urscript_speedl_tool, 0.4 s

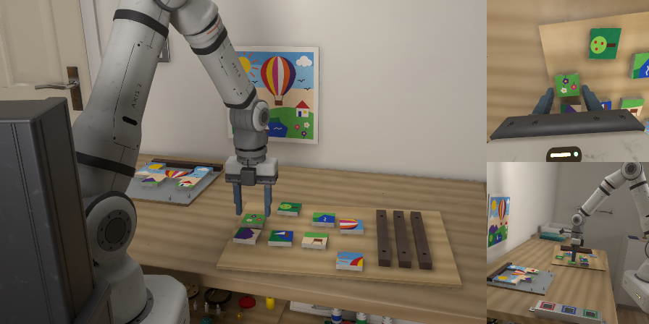R 2 517 1097, 0 100 0, 97 0 -22, 55. Base. Camera 561, -1 34 94, 100 4 0

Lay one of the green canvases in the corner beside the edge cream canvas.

speedl(in_tool([0.000, 0.000, 0.039, 0.00, 0.00, -0.02]), a=5)
rq_move(128)
set_base([0.000, 0.000, 0.000])
